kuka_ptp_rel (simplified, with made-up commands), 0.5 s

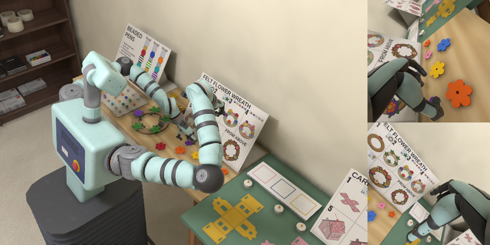R joints 94 97 -38 123 132 -112 90, 436 -282 360, 0 0 -100, 100 0 0, 61, tips 13 -11 103, 13 89 104, 5 37 63. L joints 101 37 -95 101 81 -37 37, 479 -70 46, 0 -3 -100, -37 93 -3, 33, tips 13 -8 92, 13 -71 93, 5 -36 62. Torso joints 175. Base. Camera -312 -992 1253, 48 57 -66, 77 -64 0

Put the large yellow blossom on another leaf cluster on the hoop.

R: PTP_REL {A1 0.20, A2 -0.16, A3 -0.07, A4 0.05, A5 0.08, A6 -0.23, A7 0.28}
L: PTP_REL {A1 -2.17, A2 -12.61, A3 1.61, A4 -15.89, A5 12.65, A6 0.91, A7 -20.21}
L: GRIP(33.2)
